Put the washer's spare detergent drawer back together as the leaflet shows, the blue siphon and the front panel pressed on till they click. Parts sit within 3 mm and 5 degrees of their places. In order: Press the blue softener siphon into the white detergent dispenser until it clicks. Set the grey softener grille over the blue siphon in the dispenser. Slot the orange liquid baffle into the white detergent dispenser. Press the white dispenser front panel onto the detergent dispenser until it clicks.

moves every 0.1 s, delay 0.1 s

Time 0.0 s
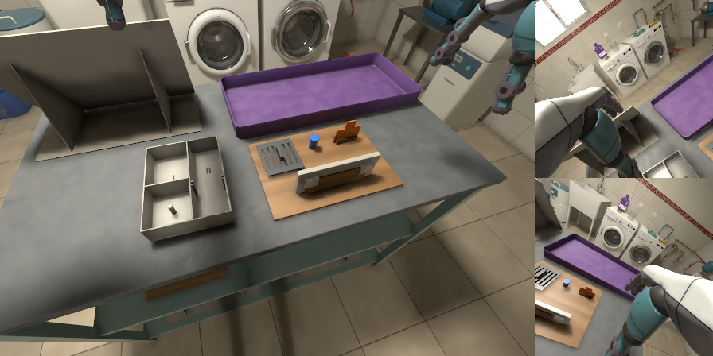C555 R582551339500600500480500598119t521486652i530630654m506630655e655468225 L446527352500600500519500402119t522514652i530370654m506370654e355511273

hold
L497499502499499500500
L493498506498498500500
L483496514495496501500
L472494523492494502500
L463494530490492502500
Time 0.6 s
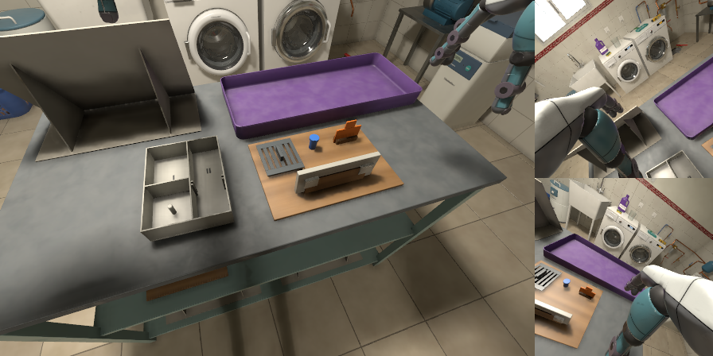C555 R581551339500600500480500598119t521486652i530630654m506630655e655468225 L441526356500600495523495403119t522514652i530370654m506370654e356510273

L458495534490492502500e508493508
L455496535490492503500e510490509
L454496535490492503500e512489511
L455497535490492503500e514485511
L454497536491492503500e516479511
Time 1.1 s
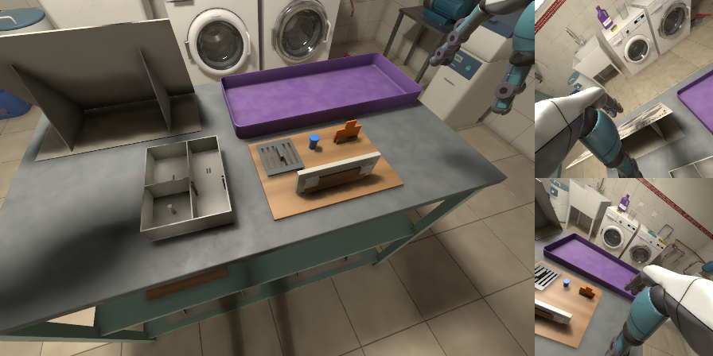C555 R581551339500600500480500598119t521486652i530630654m506630655e655468225 L420524372499597476536478410119t522514652i530370654m506370654e361507278

L454498536491492503500e520484516
L454498536491492503500e524488520
L454500536491492503500e528491523
L454500537491492504500e536490529
L458501533491492504500e541491531
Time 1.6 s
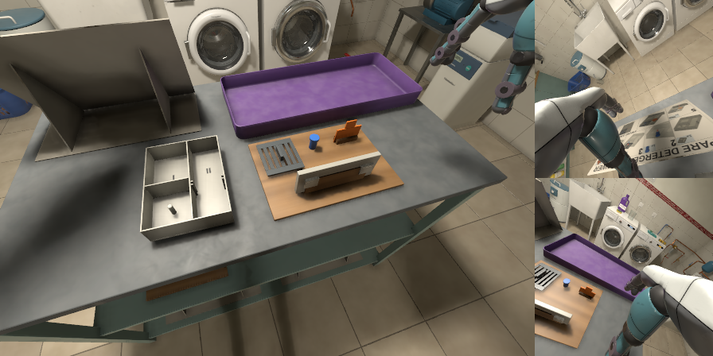C555 R582551339500600500480500598119t521486652i530630654m506630655e655468225 L397522390501591459549464421119t522514652i530370654m506370654e372499287

L465503528492493503500e543493530
L470503524493495503500
L477503518495496503500
L485503512496497503500
L493501506
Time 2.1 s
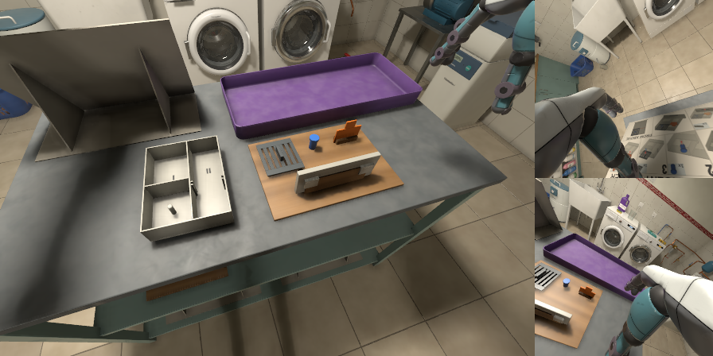C555 R581551339500600500480500598119t521486652i530630654m506630655e655468225 L381524401504584447558455433119t522514652i530370654m506370654e395496302

L498500502
hold
L499500500
hold
hold
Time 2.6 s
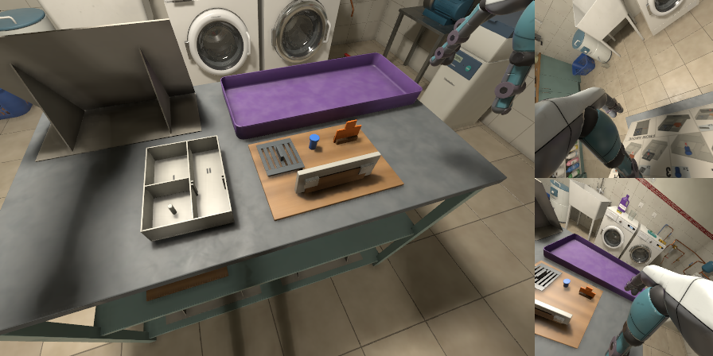C555 R582551339500600500480500598119t521486652i530630654m506630655e655468225 L380524402503584446559455433119t522514652i530370654m506370654e400496305

hold
hold
hold
B497498500
B487493500
B472486500
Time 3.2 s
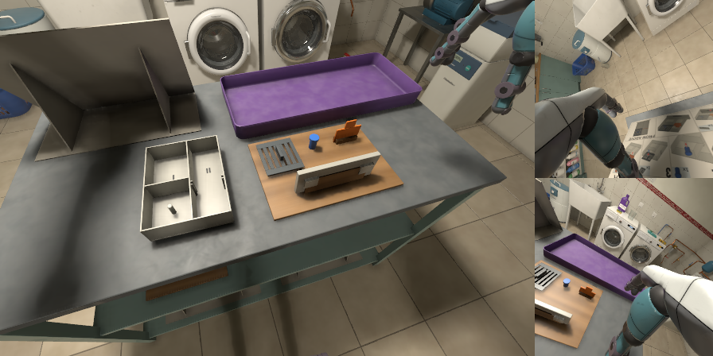C555 R582551339500600500480500598119t521486652i530630654m506630655e655468225 L380524402503584446559455433119t522514652i530370654m506370654e400496305

B459479501
B450474501
B447472501
B449474500
B457478500
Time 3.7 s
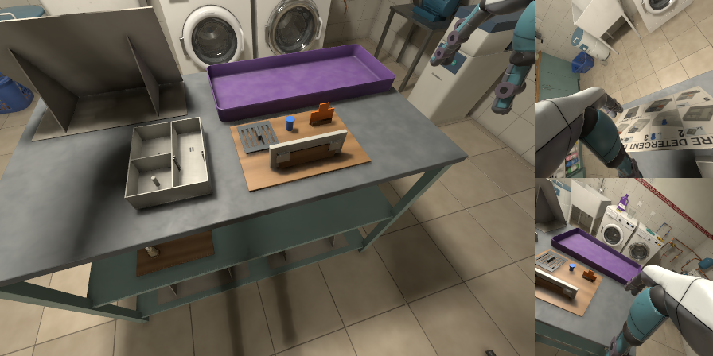C554 R581551340500600500480500598119t521486652i530630654m506630655e653468228 L380523402502584446559455433119t522514652i530370654m506370654e398496308

B469484500
B484492500
hold
hold
hold
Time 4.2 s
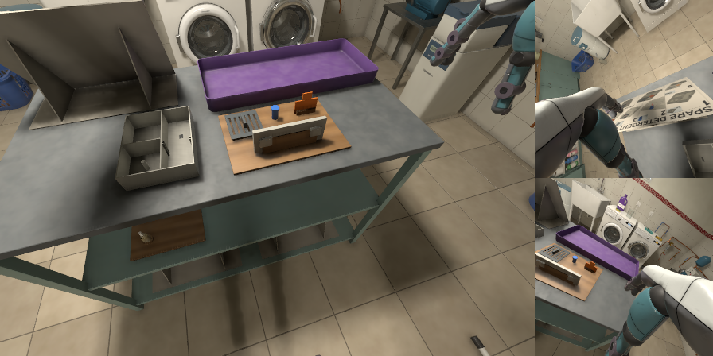C554 R581551339499600500480500598119t521486652i530630654m506630655e655468225 L380523403502584446559456433119t522514652i530370654m506370654e399496305

hold
hold
hold
hold
hold
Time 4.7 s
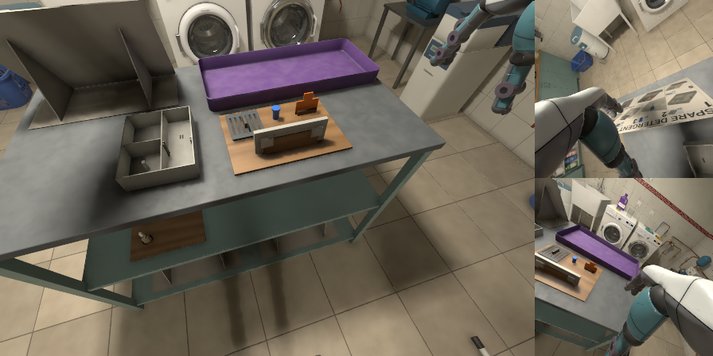C554 R581551339500600500480500598119t521486652i530630654m506630655e655468225 L380523402502584446559455433119t522514652i530370654m506370654e399496305

hold
hold
L504495496501501500500t500498501i500502501m500502500
L509491492502503499500t500495501i500506501m500506500
L518487485503506498500t500492501i500509501m500509500
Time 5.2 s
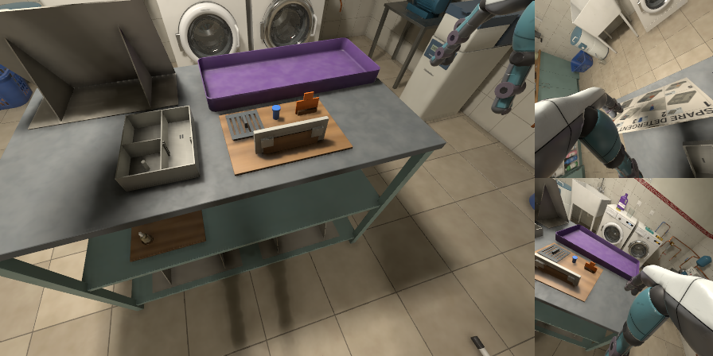C555 R581551339500600500480500598119t521486652i530630654m506630655e655468225 L381523402502584446559456432119t522512652i530372654m506371654e398496304

L528487478505508497500t500490501i500510500m500511500
L540492473506509497500t500489500i500509500m500511500
L547499472506510497500t500489500i500509500m500511500e462506474
L551507475506510496500t500489500i500510500m500511500e471506480
L552511478505510496500t500489500i500511500m500511500e478501481
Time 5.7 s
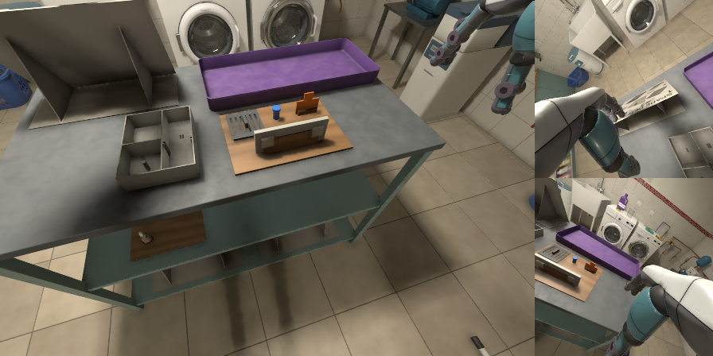C555 R582551339500600500480500598119t521486652i530630654m506630655e655468225 L398519391496589455546462420088t522496653i530388655m506388654e379497292

L552515480505510495500t500489500i500511500m500511500e484501487
L553516482505510495500t500490500i500511500m500511500e488505491
L552519484505509496500t500490500i500511500m500511500e492511497
L553521486505509496500t500491500i500510500m500510500e495513500
L553523488505509496500t500492500i500505500m500505500e498513503
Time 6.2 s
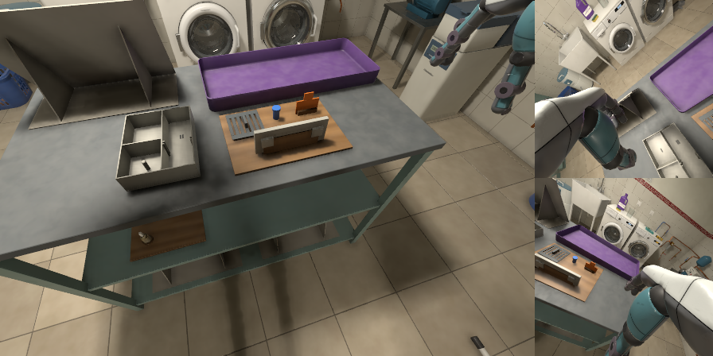C555 R582551339500600500480500598119t521486652i530630654m506630655e655468225 L424527381494594465529468410055t522481653i530405655m506405654e371499286

L552524490505509496500t500498500i500504500m500504500e500512504
L551524491505509496500t500497500
L551526492505509496500i500504500
L551527495506509496500t500490498i500507498m500504499
L551529496506510497500t500499500i500499500m500499500
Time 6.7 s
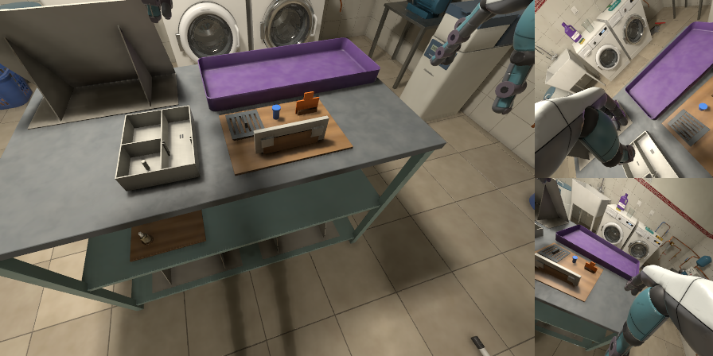C555 R581551339500600500480500598119t521486652i530630654m506630655e655468225 L450539377494597475512476404043t522474653i530412655m506411654e372505289

L549529497505510497500i500497500m500499500
L548530498505509497500
L548531500505508497500
L547532502505508497500
L546533503505509497500
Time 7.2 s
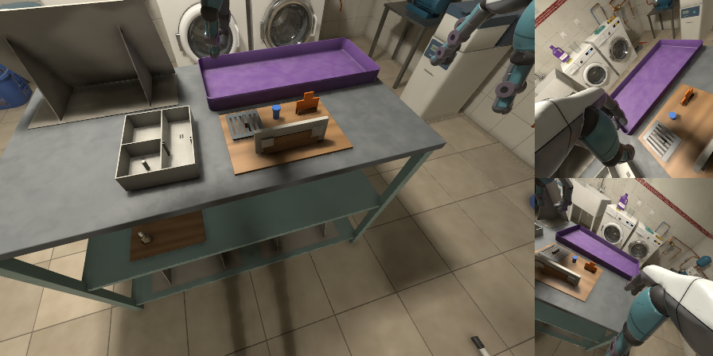C555 R582551339500600500480500598119t521486652i530630654m506630655e655468225 L475554376495599485496485401043t522473653i530410654m506410654e378514297

L544535505506509497500e518520515
L543537506506508497500e518520514
L541538508506508497500e518521513
L536540509505508497500
L530542510505507497500
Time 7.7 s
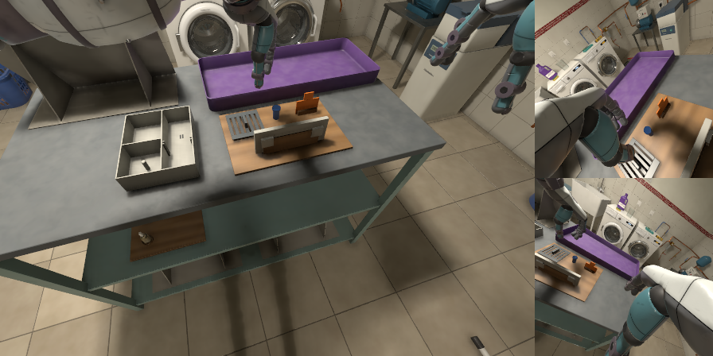C555 R581551339500600500480500598119t521486652i530630654m506630655e655468225 L497573380498600495481495402043t522474653i530410654m506410654e388525305

L520540509504505498500
L512535507503504499500e505520503
L505524504
L502514501501501499500
L500505500
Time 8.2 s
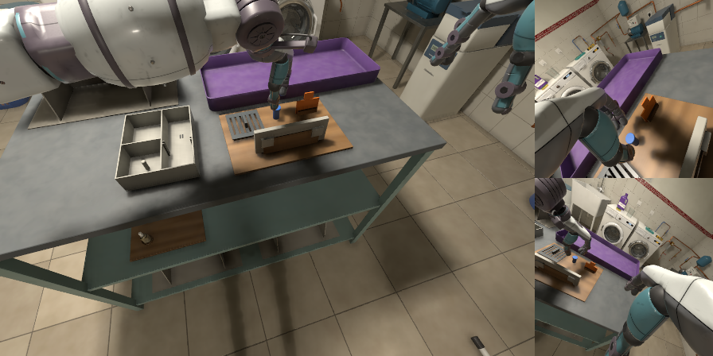C555 R581551339500600500480500598119t521486652i530630654m506630655e655468225 L506589383500600499474499404043t522474653i530410654m506410654e393536308

hold
hold
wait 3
L500504502t500496500i500503500m500503500
L501507503t500494500i500504500m500505500
L501513503i500504500
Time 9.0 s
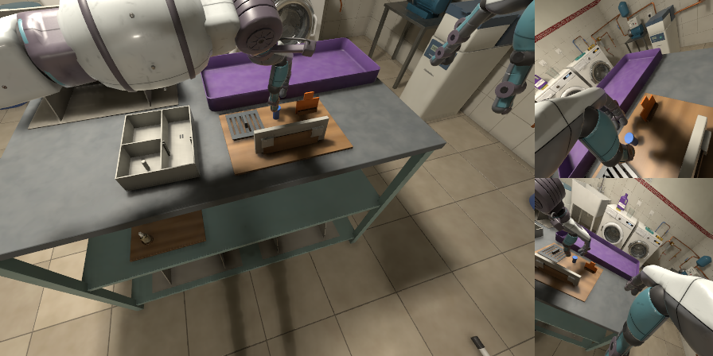C555 R582551339500600500480500598119t521486652i530630654m506630655e655468225 L506590383500600500473500404042t522473653i530411654m506411654e393537308

L501515502t500495500i500504500m500505500
L500515501t500496500i500504500m500504500
L500510501t499496500i500504500m500505500
L499505500t499496500i500504500m500505500
L500502500t500496500i500504500m500505500
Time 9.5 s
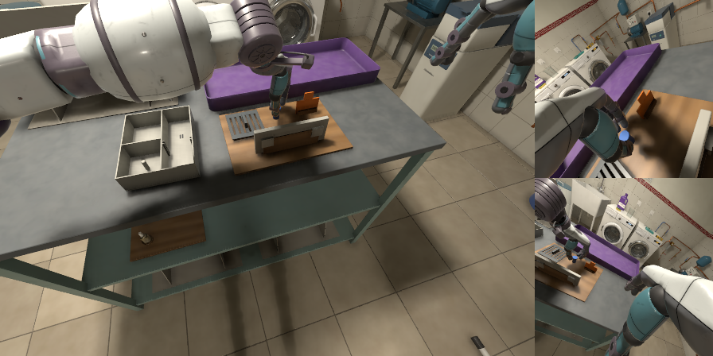C555 R582551339500600500480500598119t521486652i530630654m506630655e655468225 L506597384500600500473500404027t522465653i530417654m506419654e394541308

Lt500495500i500504500m500505500
Lt500495500i500505500m500505500
Lt500501500i500505500m499500500
Lt500497499i500501500m500500499
Lt501492498i500502499m500501499
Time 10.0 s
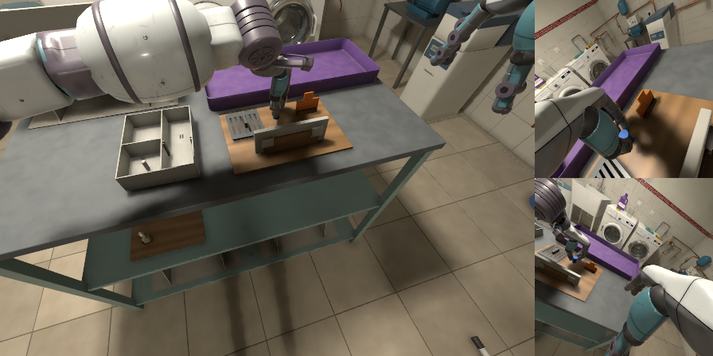C555 R582551339500600500480500598119t521486652i530630654m506630655e655468225 L506597384500600500473500404018t521462654i530423655m506424655e394541308

Lt501491498
Lt501494498
Lt500494498i500504498
Lm500502499
L500499500i500504499
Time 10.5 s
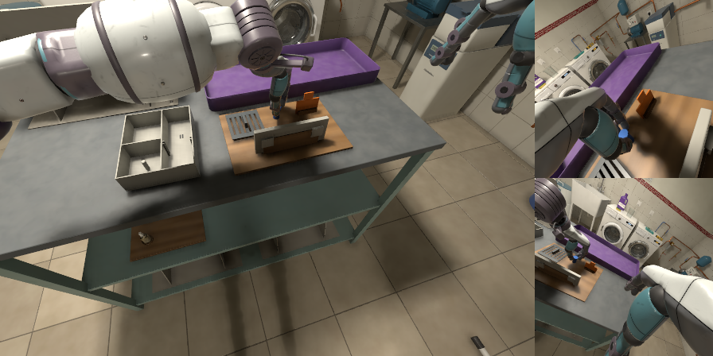C555 R582551339500600500480500598119t521486652i530630654m506630655e655468225 L506597384500600500473500404017t522460653i530422655m506424654e394541308

L500494500
L500488500e499490500
L500484500
L500485500
L500491500
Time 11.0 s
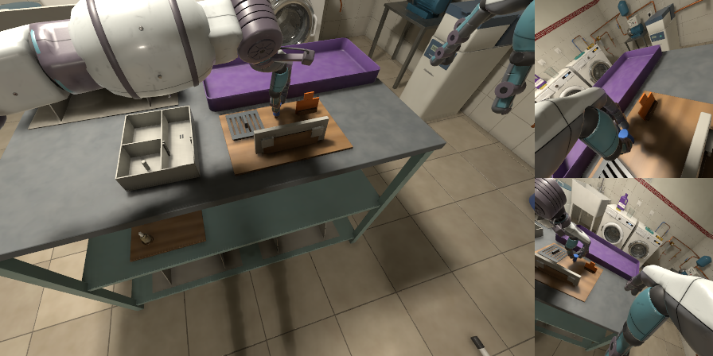C555 R582551339500600500480500598119t521486652i530630654m506630655e655468225 L506594384500600500473500404017t521460653i530422654m506424654e394539308

L500497500
hold
hold
L496496498
L491491495
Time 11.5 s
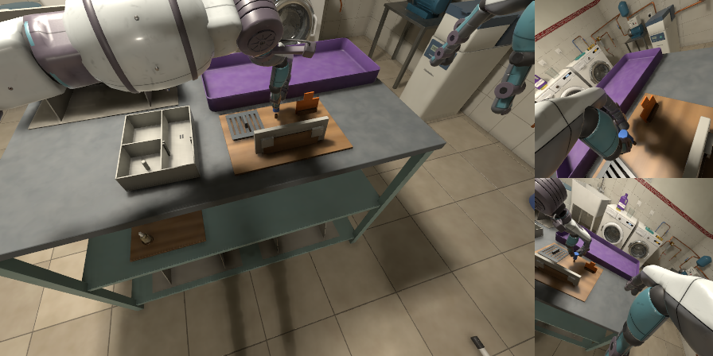C555 R581551339500600500480500598119t521486652i530630654m506630655e655468225 L506591384500600500473500404016t521460653i530423654m505423654e394538308

L480486488
L471483481e471490483
L460483476499500499500e461490475
L455485473t501494499m501504499e457492470
L453489472t501493499i500504499e457495467
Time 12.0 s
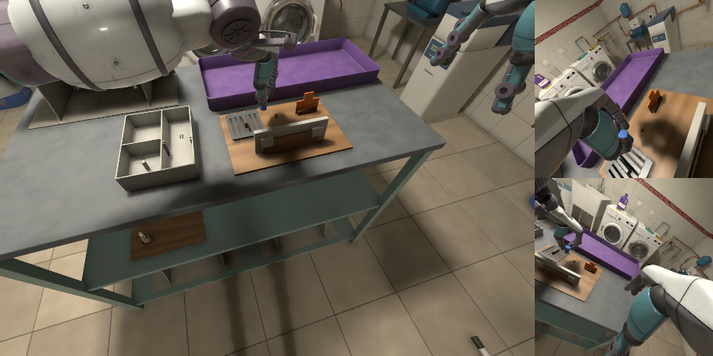C555 R581551339500600500480500598119t521486652i530630654m506630655e655468225 L495585377501600500473500404016t521460653i530423654m505423654e382534301

L453491471t501492498e456496463
L452492471e457496460
L452493471499500500500e459497458
L452494470e463498457
L452495471e462499453
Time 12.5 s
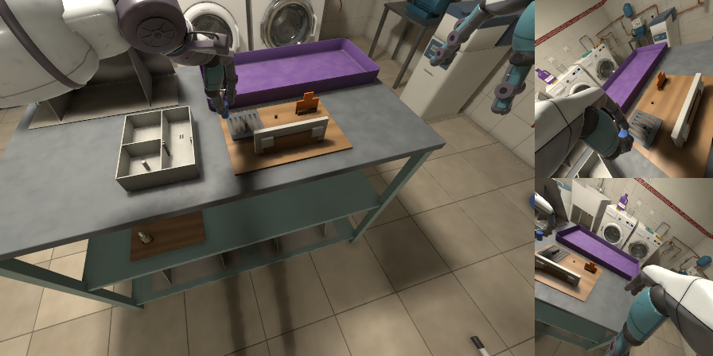C555 R581551339499600500480500598119t521486652i530630654m506630655e655468225 L471580363501600500473500404016t522459653i530423654m506423654e360532282

L452496471e465498451
L452498470e467498448
L452498471499500500500e470500447
L452501471e472500444
L453505472t500494498
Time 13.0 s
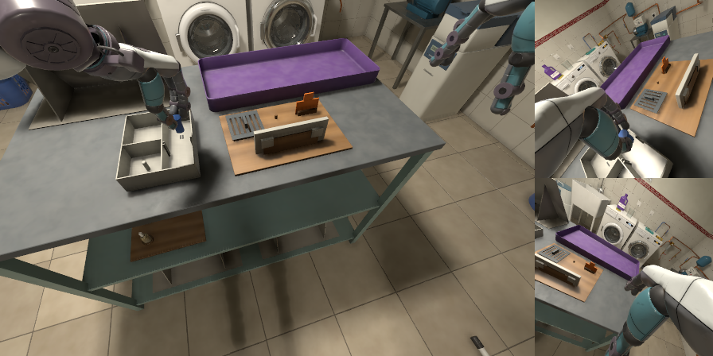C555 R582551340500600500480500598119t521486652i530630654m506630655e655468225 L446578348501600500473501404016t522459653i530423654m506423654e343532256

L458507475499500499500t500493498m500505498
L468515480
L478517487t500496499i499502499m500504498
L489516494
L496512498m500503499
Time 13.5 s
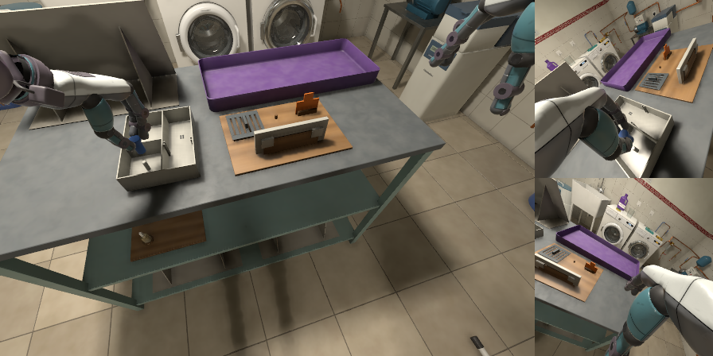C555 R581551340500600500480500598119t521486652i530630654m506630655e655468225 L428583337503600499473500404016t522460653i530423654m506424654e334535233

L500506500
hold
hold
hold
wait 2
L498503502
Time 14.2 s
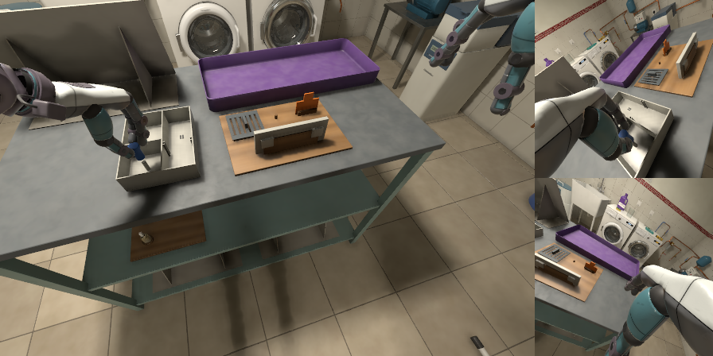C555 R581551340500600500480500598119t521486652i530630654m506630655e655468225 L427587336502600499473500404016t522460653i529423654m506424654e334536232

L496507503
L497509503
L499507502
L500504501t499495499
hold
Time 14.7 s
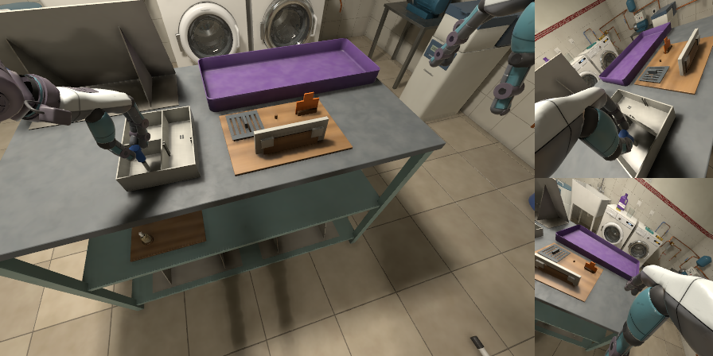C555 R581551340500600500480500598119t521486652i530630654m506630655e655468225 L426590337502600499473500404016t522460653i529423654m506424654e334537232

hold
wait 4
L500501499
L500503499
L500506499
L500508500
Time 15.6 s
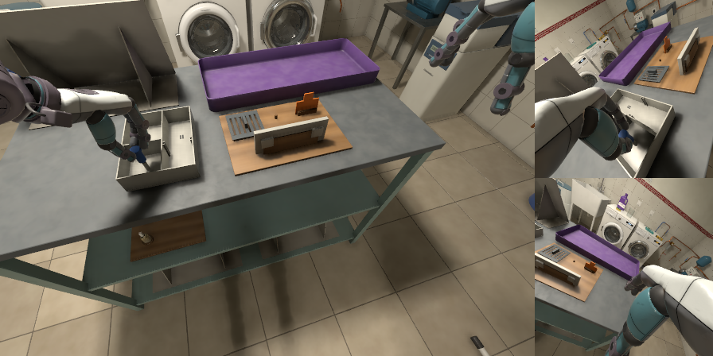C555 R581551340500600500480500598119t521486652i530630654m506630655e655468225 L426590337502600499473500404017t522460653i529423654m506424654e334537232

L500507500
hold
hold
hold
hold
hold
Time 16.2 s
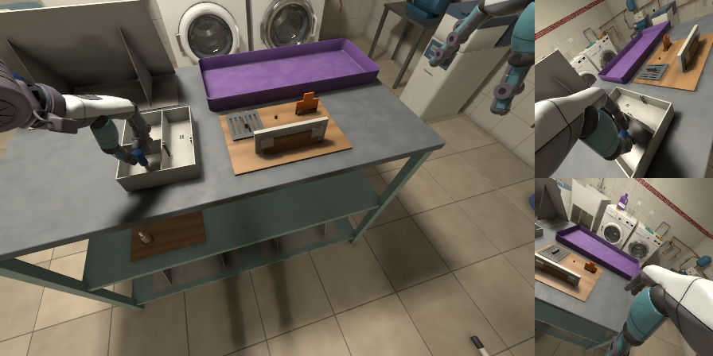C555 R581551340500600500480500598119t521486652i530630654m506630655e655468225 L426593337502600499473500404017t522460653i529423654m506424654e334538232

hold
L500504500t499490497i500505499m501505498
L500508500t500483495i500510498m501508497e501499502
L500511500t500480494i500511497m501509496
L500512500t501480494
L500512500
L500511500
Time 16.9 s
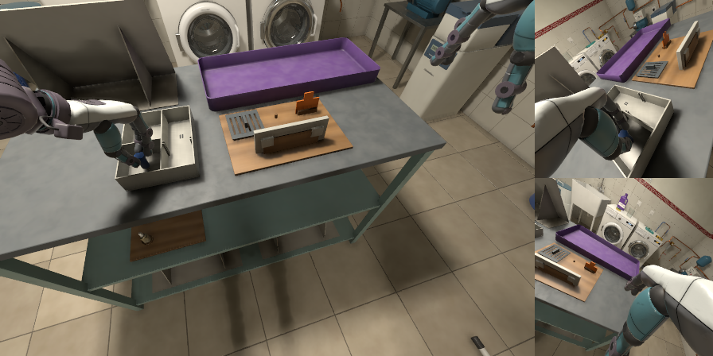C555 R581551339500600500480500598119t521486652i530630654m506630655e655468225 L426596337502600499473500404015t521459653i530424654m506424654e334538231

L500509500
L500509500t501479493i499511496m500510496
L500511500t502476492i499513496
L499513500t502473490i499515495m501511496
L499512500t503471489i500516494m501509497
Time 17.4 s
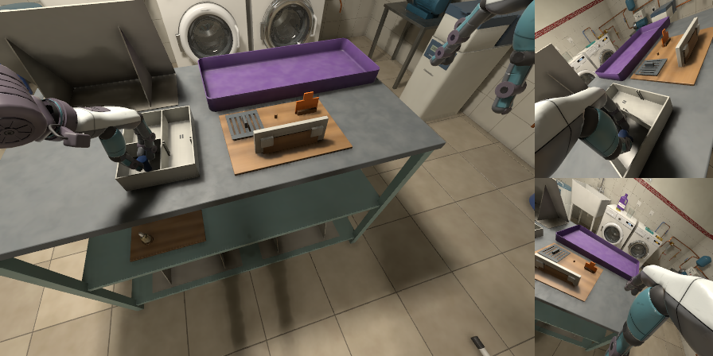C554 R581551339500600500480500598119t521486652i530630654m506630655e655468225 L426599337502600500473500404014t521459653i530425654m505425653e334539232

hold
hold
L499507500
L499503500
L499499501
L499495500
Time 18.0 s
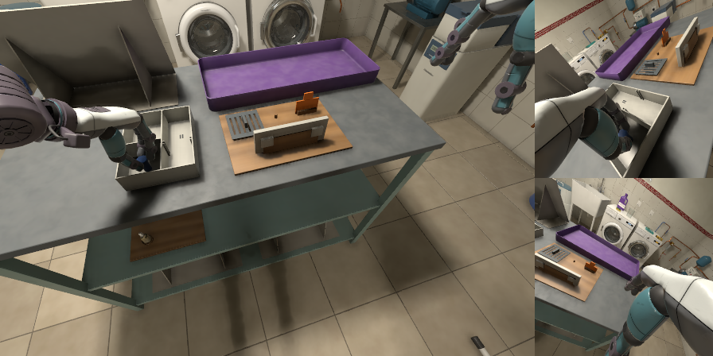C555 R581551339500600500480500598119t521486652i530630654m506630655e655468225 L426599337502600499473500404013t522459653i531426654m506424653e334539232

L500495500
Lt502477492i499512496m500508497
Lt502480493i499510496m500507497
hold
hold
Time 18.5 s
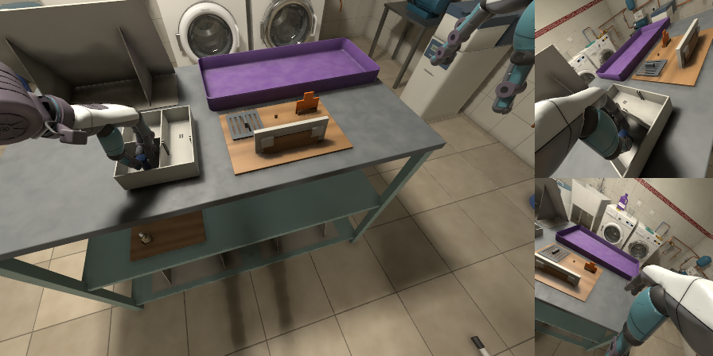C555 R582551339500600500480500598119t521486652i530630654m506630655e655468225 L426597337502600499473500404014t522459653i531425654m505424654e334539231

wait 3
L500502500t501490497i499506498m501504499
L500504500t500501500i500501500m500501500
Li500499500m500499500
hold
Lt500499500i500499500m500498500
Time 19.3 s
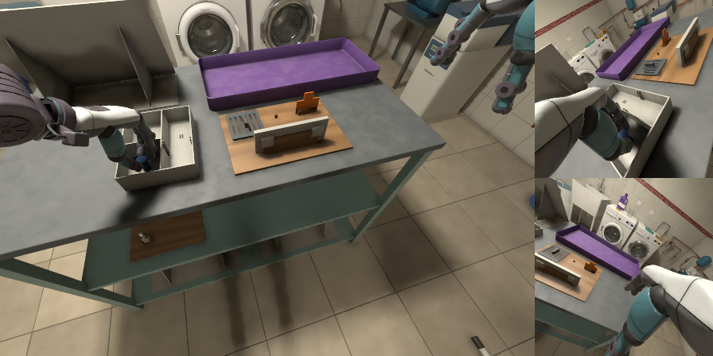C555 R582551339500600500480500598119t521486652i530630654m506630655e655468225 L426598337502600499473500404018t522461653i531423654m505422654e334539232

Lt500500499i500499500
Li500498500m500498500
L500496500t500501500i500497500m500498500
L501490501t500501500i500498500
L504482504500503500500i500501500e501492505
L510478507500507500500t500502500i500501500e504490513
L519477513500512501500i499500500e507491524
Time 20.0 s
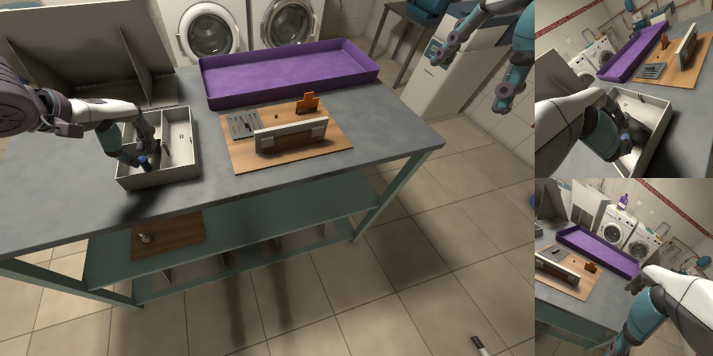C555 R582551339500600500480500598119t521486652i530630654m506630655e655468225 L427594338502600499471500404022t522463653i531421654m505420654e334538232

L528482518500515501500e510495533
L534485524500517500500i499498500e513496539
L537489526500518500500m501499500e517499544
L539492526500519500500i500499501e519499545
L540494526500519500500e522500545
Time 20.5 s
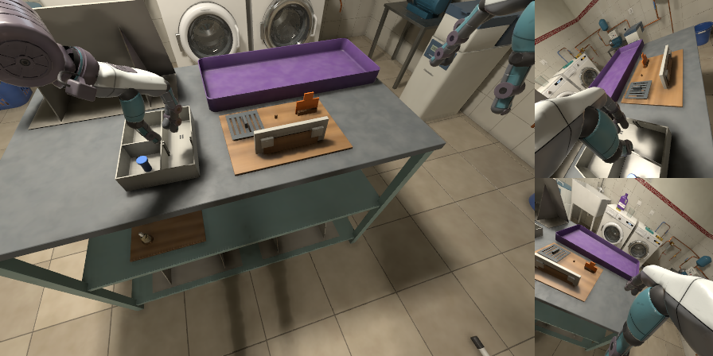C555 R581551339500600500480500598119t521486652i530630654m506630655e655467225 L442585348501600499445499416024t521464653i530420654m506419654e340535249

L540494527501518500500e524500544
L540496528501518499500e527502544
L540500527500518499500e529504543
L540499527500519500500e532504543
L539501526501519500500e533506541
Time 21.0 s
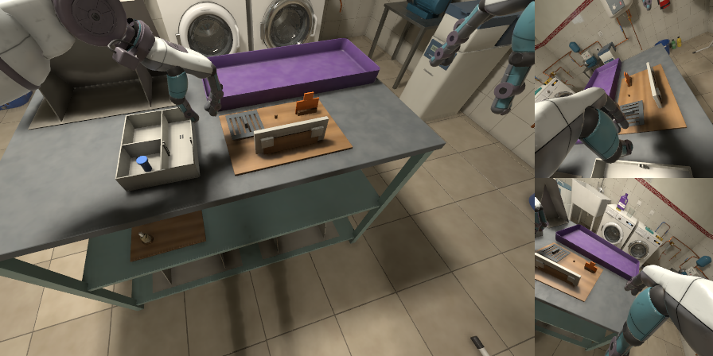C555 R581551340500600500480500598119t521486652i530630654m506630655e655468225 L463584362501600498421500439024t521464653i530419655m506419654e353536272

L538503526501518500500e535509539
L535507524501517500500e534510535
L531510521500516500500e533510531
L522517515500513500500e525512522
L514517510501509500500
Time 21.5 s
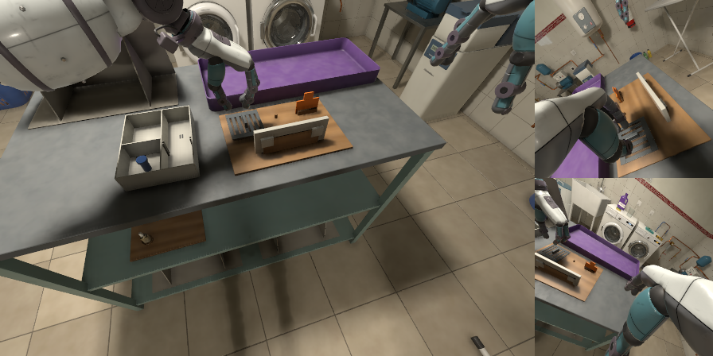C555 R581551339500600500480500598119t521486652i530630654m506630655e655467225 L481586374500600499406499466024t521464653i530419655m506419654e370539291

L506516504501505500500
L502510501
L500506499
hold
hold
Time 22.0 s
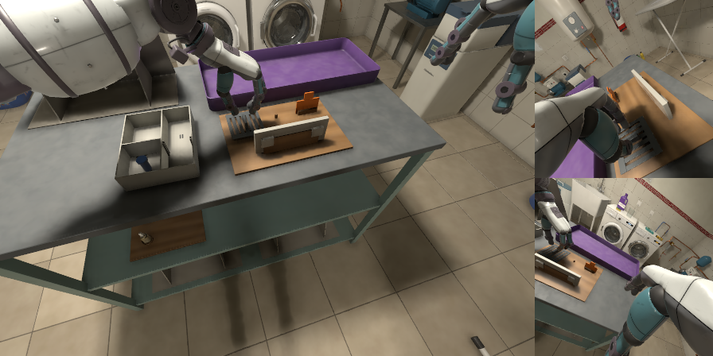C555 R582551339500600500480500598119t521486652i530630654m506630655e655468225 L483592375500600499404500472024t521464653i530419655m506419654e375544295

hold
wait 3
L501503500t500498501i500505500m500503501
L502507500t500496501i500506500m500504501
L503513500t500496500i500506500m500505500
L502516500500499499500t500494500i500506500m500506500
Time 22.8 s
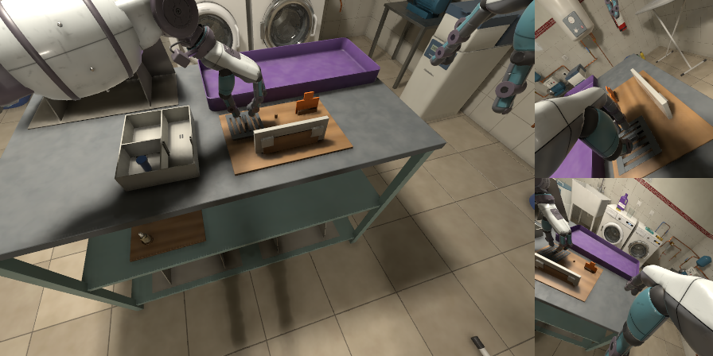C555 R582551339500600500480500598119t521486652i530630654m506630655e655468225 L484594375500600499404500472018t522462654i530424655m506422655e375544295

L501515500t500494500i500506500m500506500
L500511500t500495500i500507500m500505500
Lt500495500i500507500m500506500
Lt500500499i500502499m500506499
Lm500506500
